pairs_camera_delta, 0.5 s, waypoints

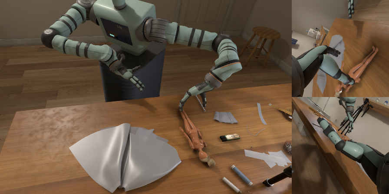R -64 -48 918, 30 78 55, 64 27 -72, 81, tips 101 26 37, 22 120 81, 3 128 86. L 187 37 740, -2 84 54, 98 -9 17, 81, tips 13 10 103, 18 -89 104, 4 -90 105. Camera 640, 6 -72 -69

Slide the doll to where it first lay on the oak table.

R: thumb thumb_x=+0 thumb_y=+0 thumb_z=+0 index index_x=+0 index_y=+0 index_z=+0 middle middle_x=+0 middle_y=+0 middle_z=+0 | L: position x=+0 y=-27 z=-18 rotation rx=+0.1 ry=+0.0 rz=+0.1 thumb thumb_x=+0 thumb_y=+0 thumb_z=+0 index index_x=+0 index_y=+0 index_z=+0 middle middle_x=+0 middle_y=+1 middle_z=+0
